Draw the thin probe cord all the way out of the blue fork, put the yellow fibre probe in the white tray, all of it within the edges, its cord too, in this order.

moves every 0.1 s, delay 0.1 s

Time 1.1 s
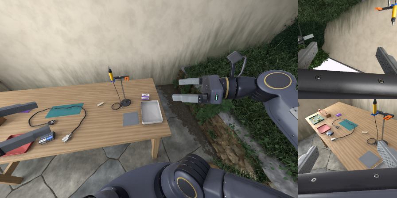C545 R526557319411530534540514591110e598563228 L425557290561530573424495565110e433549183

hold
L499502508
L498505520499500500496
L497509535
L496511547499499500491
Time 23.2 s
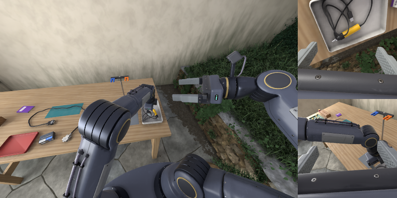C545 R526557319411530534540514591110e598563227 L506637366515594532519465592109e474550279

hold
L499500499500500500500
hold
hold
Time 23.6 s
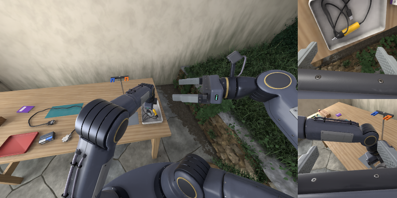C545 R526557319411530534540514591110e597563227 L506637366515594532519466592109e474550280

hold
hold
hold
hold
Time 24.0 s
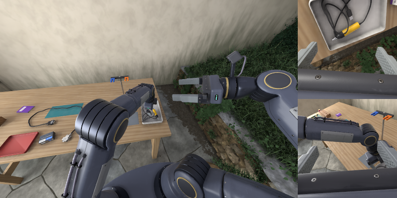C545 R526557319411530534540514591110e597563227 L506637366515594532519466592109e474550280

hold
hold
hold
hold
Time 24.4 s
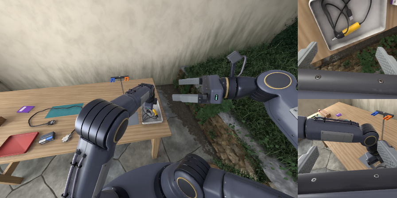C545 R526557319411530534540514591110e597563227 L506637366515594532519466592109e474550280

done
